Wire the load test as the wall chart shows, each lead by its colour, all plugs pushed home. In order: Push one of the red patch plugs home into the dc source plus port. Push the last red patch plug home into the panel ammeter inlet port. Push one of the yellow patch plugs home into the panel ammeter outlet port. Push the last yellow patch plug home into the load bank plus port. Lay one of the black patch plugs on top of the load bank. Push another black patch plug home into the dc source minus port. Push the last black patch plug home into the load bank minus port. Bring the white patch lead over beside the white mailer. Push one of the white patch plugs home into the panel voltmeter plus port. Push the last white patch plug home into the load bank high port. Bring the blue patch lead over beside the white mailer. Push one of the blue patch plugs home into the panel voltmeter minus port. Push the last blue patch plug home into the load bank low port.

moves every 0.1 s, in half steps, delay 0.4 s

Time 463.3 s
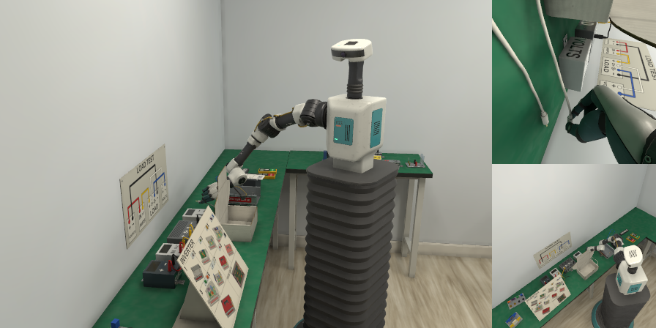C517 R443716786420553529464496407001t514535625i516557626m506545563r490542556l478542551e531623801

R491474571516542499500t502518493i503482493r500500499
R495478569515542497500
R497480566513544493500m500500499
R501482561510542490500
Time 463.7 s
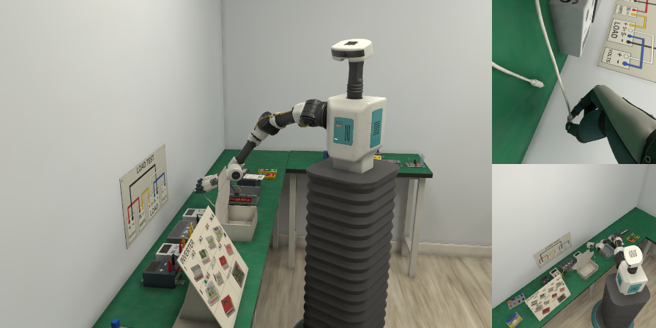C517 R437708802430545555438501421001t514536624i516557626m506545563r490543557l478542551e531621802

R503484555508542486500
R503484548505540481500
R505486536503538477500
R506486528500536474500
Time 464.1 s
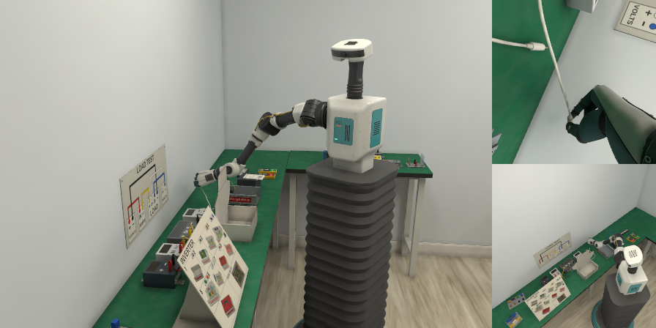C517 R435704818451540577418509443000t514536624i516556626m506545563r490543556l478542551e532622802

R508484516496536472500
R509482505492532471500
R511480489488530470500
R512478471483528469500
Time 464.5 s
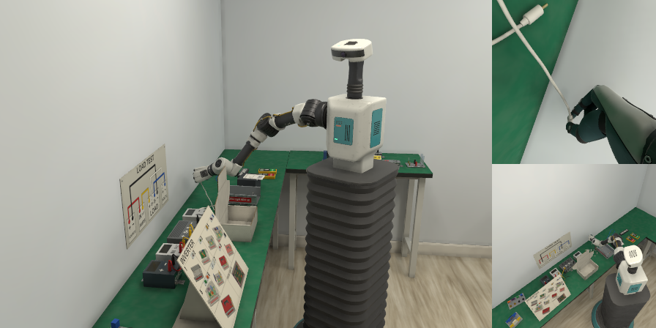C517 R437702829479542588408522468000t514536624i516556626m506545562r490543556l478542551e530623800

R514478453480524467500
R515478441476520469500
R515478431472516471500
R513478424468514473500
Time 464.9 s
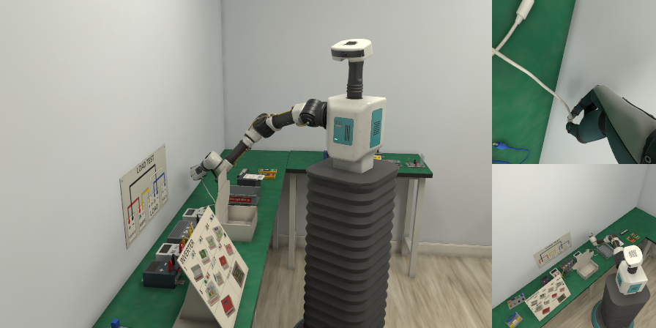C517 R439700831509547588409540488000t514536624i516556626m506545562r490543556l478542551e524622797

R511478420463510476500
R509482419460508480500t503516495i503485495
R507480422458504485500t503517494i503483494
R506484424457502490500t503516495i503485494
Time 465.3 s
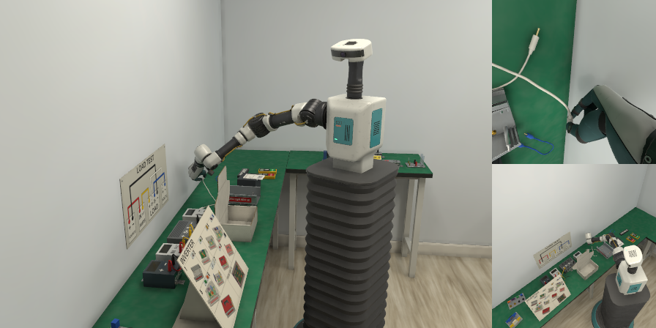C517 R442698820532556576418557492000t514536624i516556626m506545562r490543556l478542551e518620792

R502484426458502493500t503514496i502486495
R502488426456502494500t502512496i501488495
R502490428454502497500t502509497i500492497
R501492433454500500500m500500501l500500501
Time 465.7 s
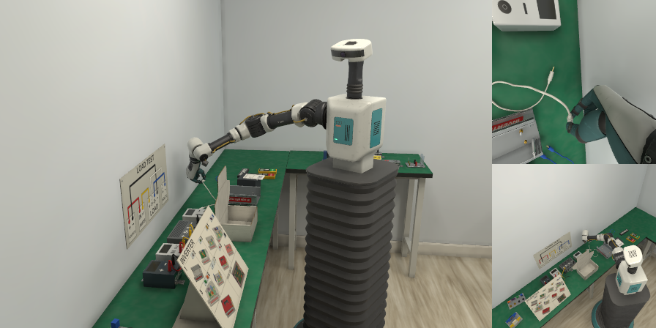C517 R443696805544567560426565482000t514536624i516557626m506545562r490543556l478542551e514619788

R500494432456500501500t502511497i502490497
R501498430455500503500t502509497i502491497
R502502431456502504500
R504504432457502507500t502510497i501490497
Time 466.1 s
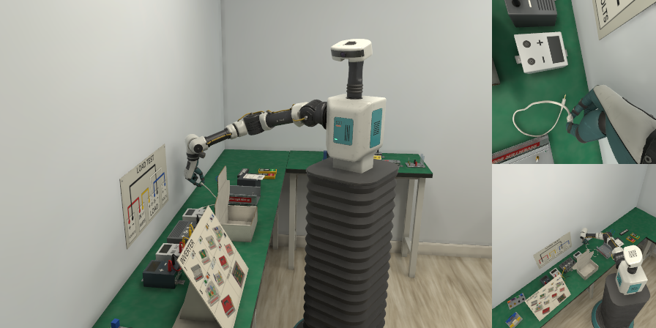C517 R443694787549581533430559460001t514535624i516557626m506545562r490543556l478542551e512616787

R505508431457502507500t502509497i501491497
R507512432455504509500t502510497i501490497
R510514432457504510500t502509497i501491497
R511516433459504511500
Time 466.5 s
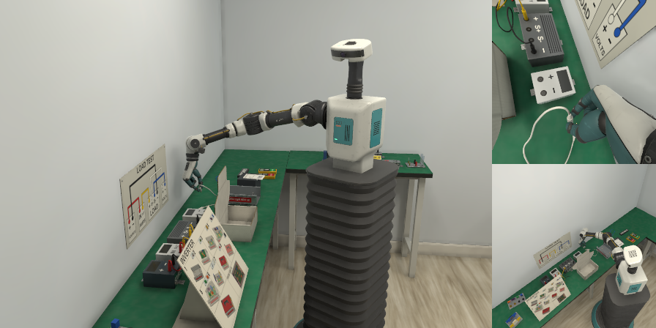C517 R441695773547588506429542444001t514535624i517557626m506545563r490543556l478542551e512617785

R510514437461504511500
R507510448467504510500r500500501
R507504468481504505500
hold
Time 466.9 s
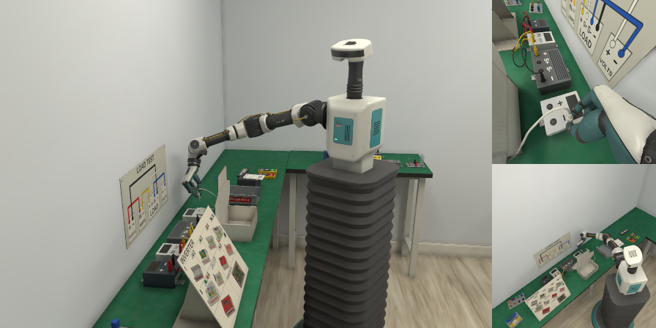C517 R442698758542588478426520436001t514535624i516557626m506545563r490543556l478542551e513620785

hold
hold
hold
hold
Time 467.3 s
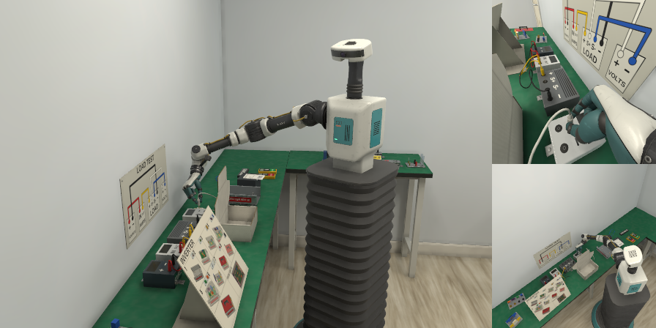C517 R442701747536583458424501436001t514535624i516557626m506545563r490543557l478542551e514626784

R507496500
hold
hold
hold
R512498491499500502500
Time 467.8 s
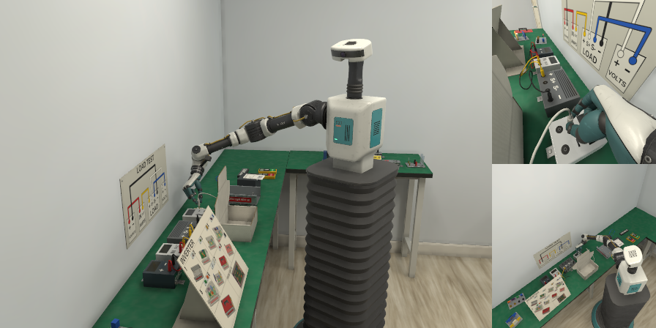C517 R442701747536583458423500436001t514535624i516557626m506545563r490543557l478542552e514626784

R519500485498500503500
R525504481498500503500
R523508483498500503500
R521512486498500503500
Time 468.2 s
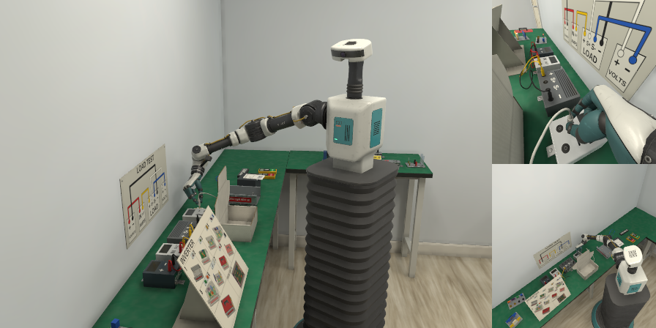C517 R443701747536583458423500436001t514535624i516557626m506545563r490543557l478542552e514625785

R516512489
R510506493
R505500496
hold
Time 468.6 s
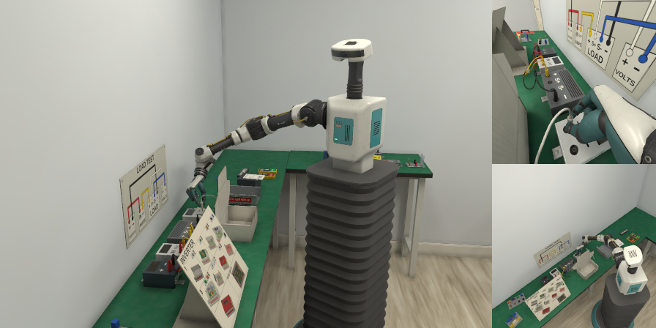C517 R447703744534583456423498436001t514535624i516557626m506545563r490543557l478542552e516623787

hold
hold
hold
R502496497
hold
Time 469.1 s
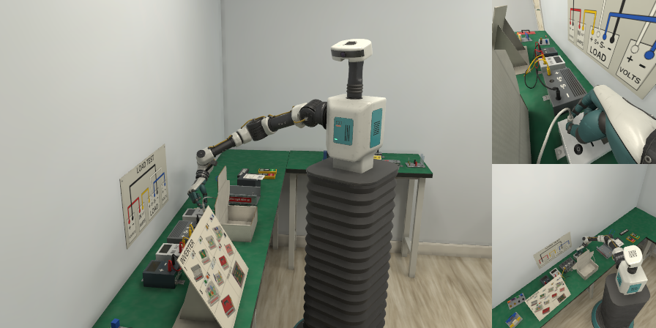C517 R448705743534583456423497436001t514535624i516557626m506545563r490543557l478542552e516624788

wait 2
R504496498498500503500
R504496498495500509500
R503498500495500509500
R503500500
hold
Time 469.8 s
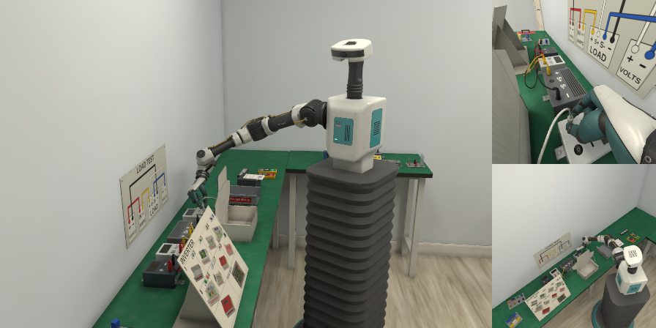C517 R448705742534583456423497436001t514535624i516557626m506545563r490543557l478542552e516624788

R504500498
R504500498
R504502498t501510497r500500499
R504502498
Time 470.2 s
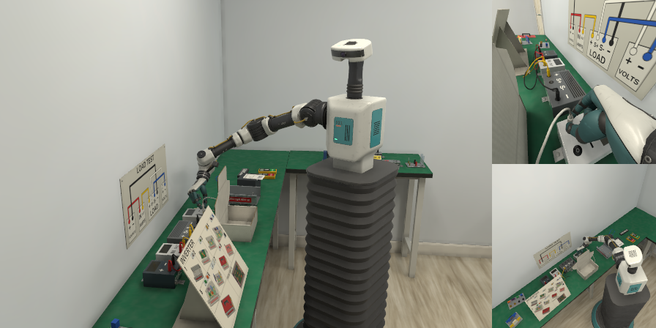C517 R448706743530583453424492436001t514535624i516557626m506545563r490543557l478542552e517625788

hold
R501500498
R501500498
R504502498
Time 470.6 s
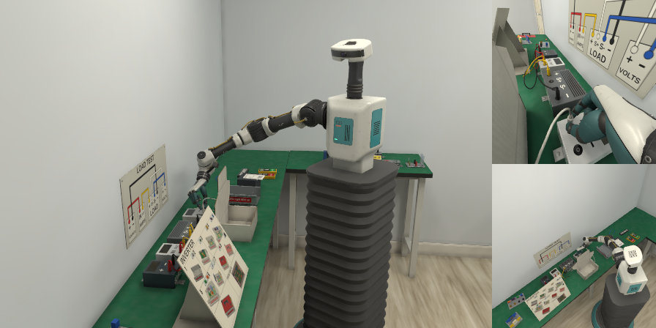C517 R448707743530583453424492436001t514535624i516557626m506545563r490543557l478542551e517626788

R504502498
R502496497t503512497i502490497
Rt503513496i502488496
Rm500500499
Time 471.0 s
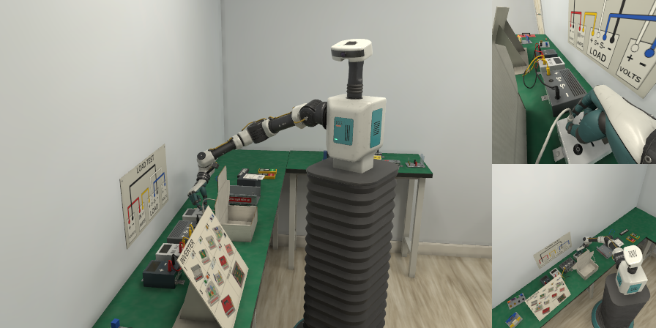C517 R448708743530583453424492436001t513535624i516557626m506545563r490543556l478542551e517627787

Rl501500499
R504494498
hold
Rt502510497i502491497r500501500
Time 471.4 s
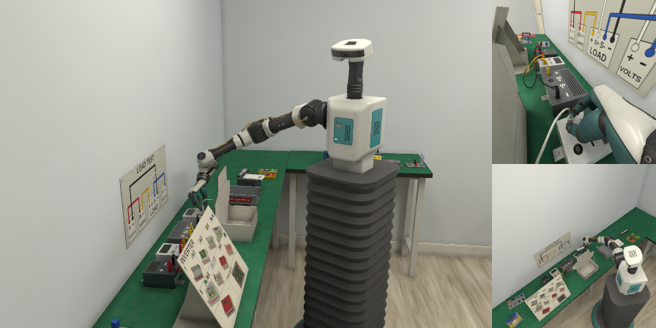C517 R448708743530583453424492436000t514536624i516557626m506545563r490543556l478542551e517627787

R504498498
R504500498
R504500498i501490497
R502502497t502511496i501489496
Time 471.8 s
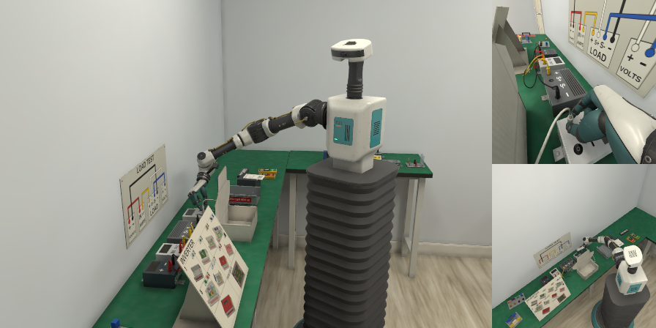C517 R448708743530583454424492436000t514536624i516557626m507545562r490543556l478541551e517627787

R502504497503500500500t501513496i501487496
R501506498t502515495i502485495
Rt502517494i503483494
R504500498t502518493i503481492
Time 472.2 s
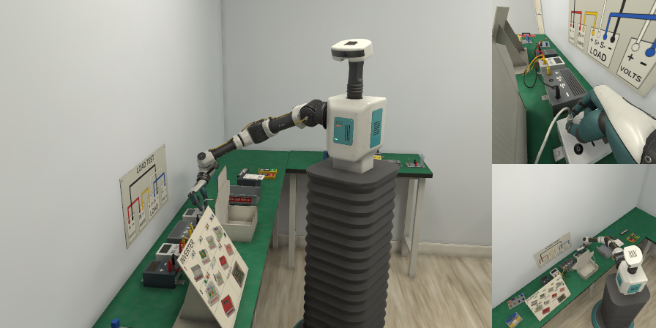C517 R448708742530583453424492436001t515536624i517558626m506545562r490543556l478541551e517627787

Rt503519493i503480492
R504498498
Rt503519493
Rt503516494i498482493
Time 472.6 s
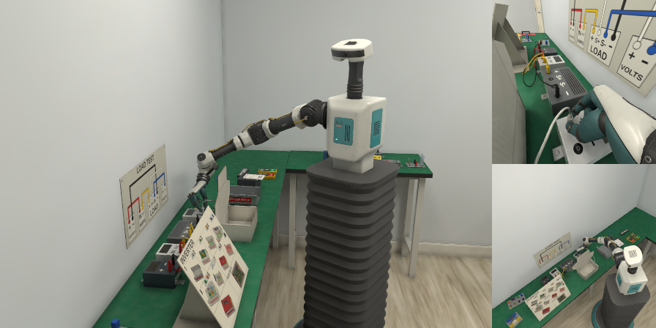C517 R448709742530584454424492436000t514536624i517557626m507545562r490543556l478541551e517629786

Rt504517493i497480491
R502498497501500498500t506517494
R501500498504500495500
R500502497505500494500i501480492
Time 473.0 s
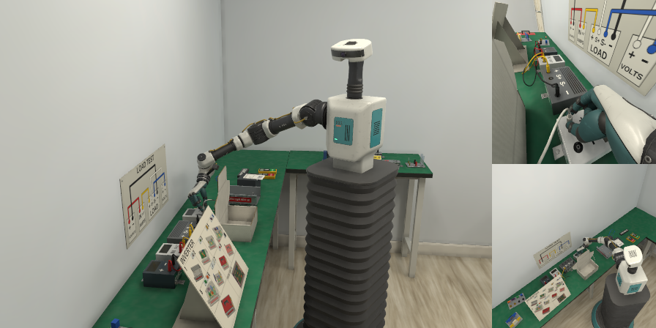C517 R448710743530584454424493436000t513538623i523557627m506545562r490543556l478541551e518629786

R501506498506500492500
R502506497505502494500
hold
R506504499503500500500i503482493
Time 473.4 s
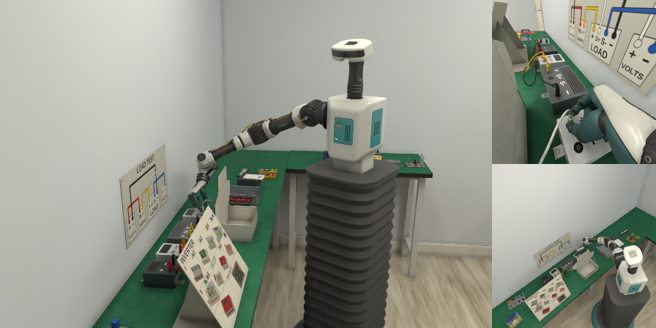C517 R448709743532584456424495435000t513537623i518557626m506545562r490543556l478541551e517629786

hold
hold
hold
R506506499500500500500
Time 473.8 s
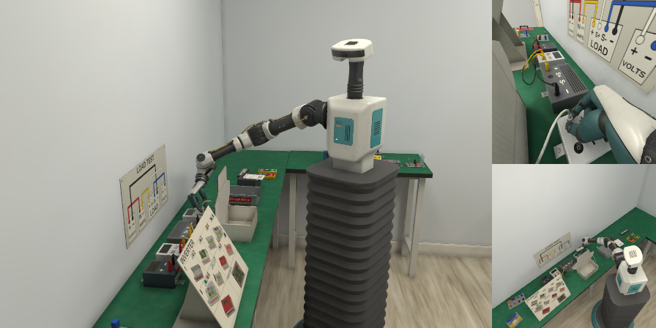C517 R448710742534583457423499436000t515536624i516556626m507545562r490543556l478541551e517630785

R506508499499500502500
R506508499
R506508499
hold
Rt500519493
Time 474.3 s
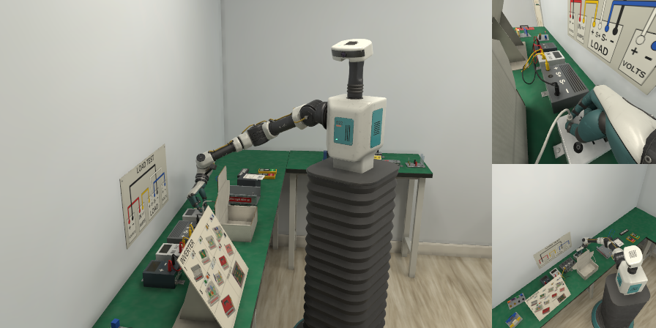C517 R447710743534584457423498436000t516536624i516556626m507545562r490543556l478541551e517630785

hold
hold
R504500498
R504494498t500514495i503486495
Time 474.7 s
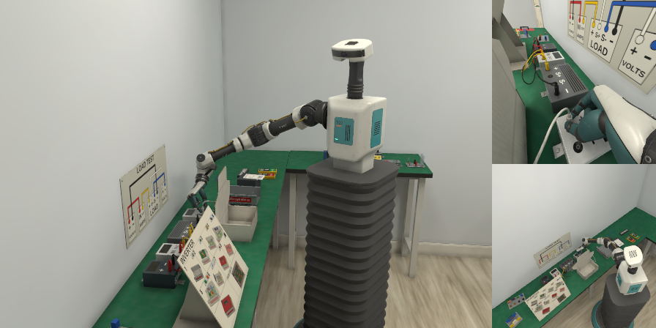C517 R447710743534584457423497436000t517536624i516556626m507545562r490543556l478541551e517631784

Rt500505499i501495499
Rt501499500i500501500
Rt501497500i499503500
Rt501495499i499505499
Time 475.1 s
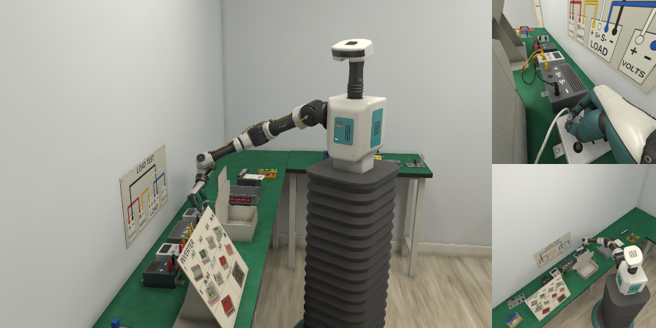C517 R447710743534584457423498436000t516536624i516556626m507545562r490543556l478541551e517631784

Rt500494500i499507499m500499505r500498503l500500503
Rt498496500i499505499m500499504r500499503l500499503
Rt498499500m500499507r500498506l501498506
Ri500499500m500500503r500499503l500499503
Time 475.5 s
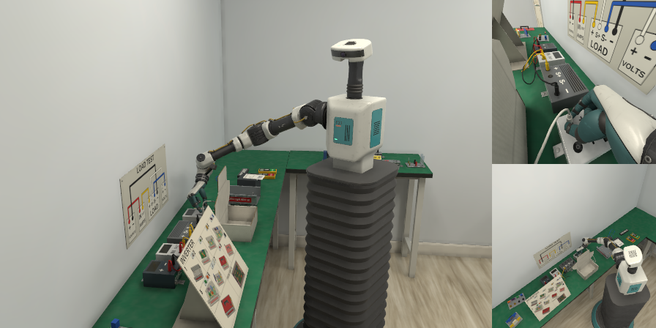C517 R447710743534584457423498436004t517533624i516559626m507545562r490543556l478541551e517630785

Ri500499500m500498505
R504494498m500499504r500500502l500500502
hold
hold
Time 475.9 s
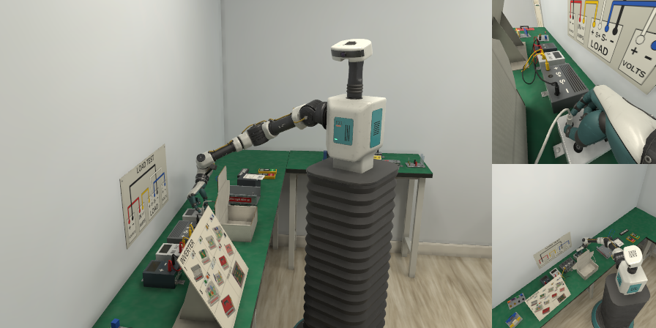C517 R448710743534584457423498436010t515529624i515565625m507544568r490541561l479540555e517630785

Rm499501502r500500502l500500502
R504486498500498500500
R505470496502496501500r500500502
R513460490503492502500r500499501l501499501
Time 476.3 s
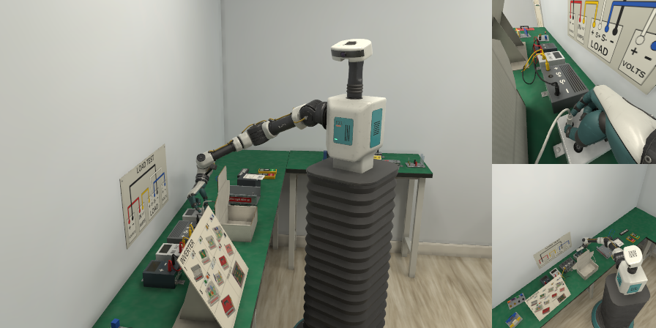C517 R448710743534584457423498436009t515530624i515564625m507543573r490541563l478540558e517630785

R522460484505488504500r500499501
R531474479506486502500
R538492476506484502500
R535508481504488501500
R521518489502492501500
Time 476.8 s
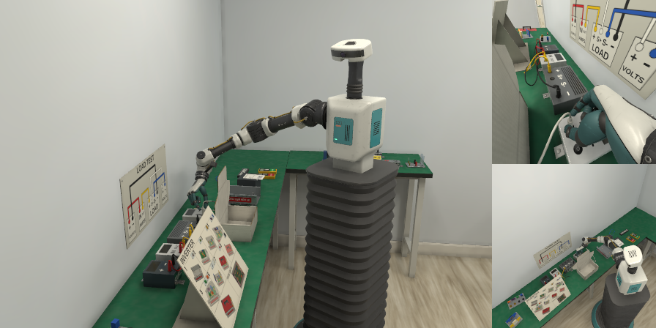C517 R448706742535584459425498433009t515530624i515564625m506543574r490541565l478539560e516625787

R509518495
R505510496m500500501
hold
hold
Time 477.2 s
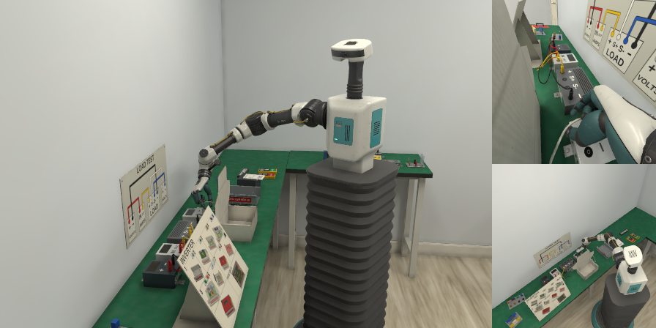C517 R454704739537586465432500427009t515530624i515564625m506543574r490540566l479539560e516618790

hold
R502502501
R503506500
R503508500m501500502
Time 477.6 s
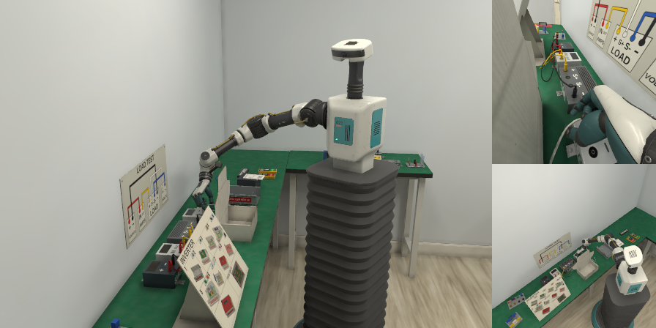C517 R456707738537587466434499425009t515530624i515564625m506543573r490540566l479539560e517621789

R503510500
R502512501m500501503
R502514501t500501501
R503516500
R503518500
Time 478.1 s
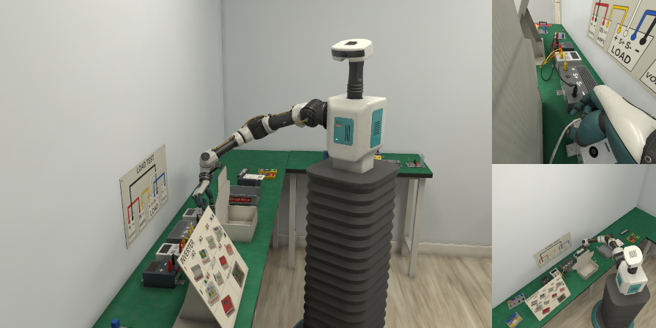C517 R456708738537587466434499425009t515530624i515564625m506543573r490540566l479539560e517623789

R503520500
R503518500m499501504
R506520499r499500502
R504522501
